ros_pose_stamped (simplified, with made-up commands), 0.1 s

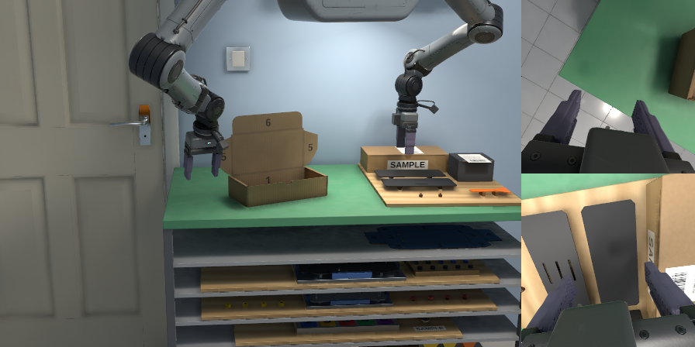R 350 -463 970, 0 1 -100, 94 -34 0, 94. L 278 278 980, 31 1 -95, 2 -100 0, 70. Base. Camera -1400 851 1442, 88 -40 -25, -41 -91 0
right_pose: {position: {x: 0.3500, y: -0.4633, z: 0.9704}, orientation: {x: -0.820, y: -0.573, z: -0.001, w: 0.003}}
right_gripper: {position: 0.0939}
left_pose: {position: {x: 0.2779, y: 0.2785, z: 0.9802}, orientation: {x: -0.988, y: -0.011, z: -0.155, w: 0.001}}
left_gripper: {position: 0.0701}
base: {forward: 0.0000, left: 0.0000, turn_left: 0.000}

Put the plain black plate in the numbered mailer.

right_pose: {position: {x: 0.3505, y: -0.4880, z: 0.9706}, orientation: {x: -0.832, y: -0.555, z: -0.001, w: 0.002}}
left_pose: {position: {x: 0.2779, y: 0.2786, z: 0.9800}, orientation: {x: -0.988, y: -0.011, z: -0.154, w: 0.001}}
base: {forward: -0.0001, left: 0.0000, turn_left: 0.000}
